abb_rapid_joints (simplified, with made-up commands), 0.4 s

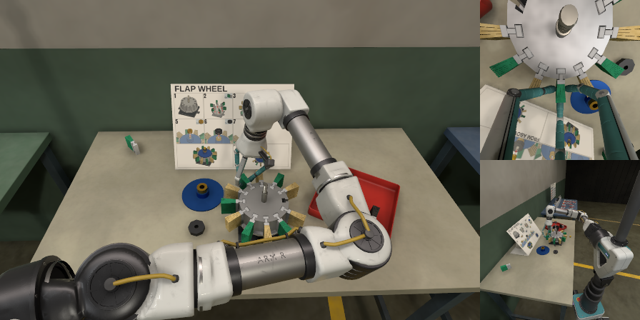R joints 119 104 -102 103 -89 95 109, 381 -532 87, 14 8 -99, 31 94 12, 22, tips 0 -16 199, 15 9 201, -16 9 200. Torso joints 291. Base. Camera -178 -308 752, 67 -26 -69, -35 -94 1
MoveAbsJ [119.5,103.6,-102.3,103.5,-88.7,94.5,109.1], v10, fine, tool0;
g_MoveTo 22.4;
Set_thumb [0.0,-16.3,199.5];
Set_index [15.1,9.3,200.8];
Set_middle [-16.3,9.4,200.3];
Set_torso [291.2];
Set_base [0.0,0.0,0.0];

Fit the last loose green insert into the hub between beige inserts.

g_MoveTo 33.9;
Set_thumb [0.0,-22.3,199.5];
Set_index [20.7,12.3,200.3];
Set_middle [-19.9,11.4,199.3];
Set_base [-0.1,0.1,0.0];
